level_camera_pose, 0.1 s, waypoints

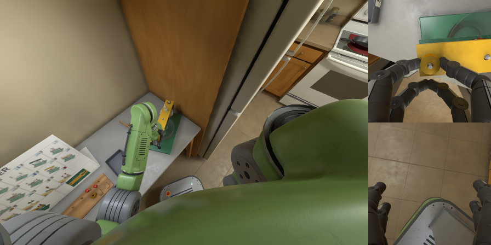R 313 1095 -169, 37 88 -29, -49 -8 -87, 126, tips 18 -74 147, 18 74 147, -18 74 147, -18 -74 147. L -146 628 254, 1 100 0, 33 0 95, 21, tips 22 19 145, 18 -19 146, -18 -6 145, -18 3 145. Base. Head -20 60. Camera 1661, 0 87 50, 100 0 0
R578774208537588471451492413126t500500500i500500500m500500500r500500500 L463657314501600500533500595021t500500500i500500500m500500500r500500500 B500500500 E500500

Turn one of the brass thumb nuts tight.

R578774208537588471450493414126 L463657313500600500538500592004t497463477i501550462m500547457r500453454 E502498
